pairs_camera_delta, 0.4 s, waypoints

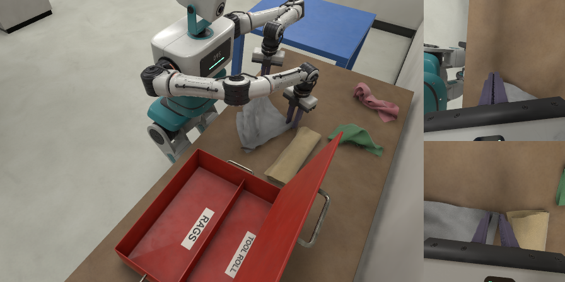R 342 -78 1234, -1 65 76, 62 60 -51, 24. L 236 -262 1317, 0 65 76, 96 20 -17, 2. Base. Camera 904, 1 -65 -76

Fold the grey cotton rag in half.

R: position x=+4 y=+4 z=-3 grip=-13 | L: position x=+0 y=+0 z=+0 rotation rx=+0.1 ry=-0.6 rz=-0.6 grip=-2 | base forward=+0 left=+0 turn_left=+0.0
